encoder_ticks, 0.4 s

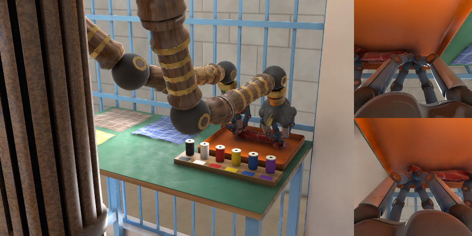R joints -11 19 25 83 -2 -76 -60, 783 -318 28, 41 1 -91, 63 72 29, 5, tips 0 -12 180, 12 0 180, 0 13 181, -13 -1 181. L joints -61 43 59 59 -42 -61 -29, 781 -141 30, 42 0 -91, -65 70 -30, 5, tips 0 10 178, 11 3 180, 2 -14 178, -11 -2 179. Torso joints 515. Base. Camera -643 -750 618, 80 50 -33, 52 -85 -2
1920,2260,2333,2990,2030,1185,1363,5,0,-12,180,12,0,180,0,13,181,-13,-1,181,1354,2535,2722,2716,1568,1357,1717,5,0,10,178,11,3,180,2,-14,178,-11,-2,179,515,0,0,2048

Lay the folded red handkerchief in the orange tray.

1914,2224,2333,3014,2046,1197,1368,0,0,17,161,-27,0,150,0,-29,150,27,0,150,1322,2505,2728,2746,1583,1355,1727,0,0,-14,161,-26,0,150,0,20,153,26,0,151,515,0,0,2048
